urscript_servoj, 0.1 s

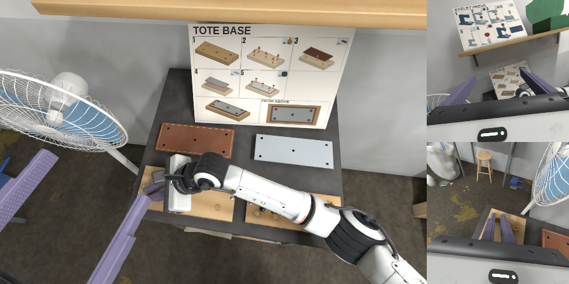R joints 59 -1 -56 65 -115 60 -26, 568 184 56, 20 70 -69, 96 -27 0, 15. L joints 44 36 2 134 -113 73 8, 488 148 424, 75 -65 -7, -66 -75 -7, 128. Torso joints 370. Base. Camera 364 10 691, 42 -6 -90, -31 -95 -8
servoj([1.0218, -0.0225, -0.9775, 1.1293, -2.0034, 1.0421, -0.4616]) # right
rq_move(226) # right
servoj([0.7633, 0.6294, 0.0330, 2.3309, -1.9747, 1.2808, 0.1447]) # left
rq_move(0) # left
set_torso([0.370])
set_base([0.000, 0.000, 0.0000])

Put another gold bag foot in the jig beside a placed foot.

servoj([1.0086, -0.0297, -0.9596, 1.1261, -2.0196, 1.0490, -0.4715]) # right
rq_move(255) # right
servoj([0.7661, 0.6295, 0.0323, 2.3300, -1.9742, 1.2819, 0.1457]) # left
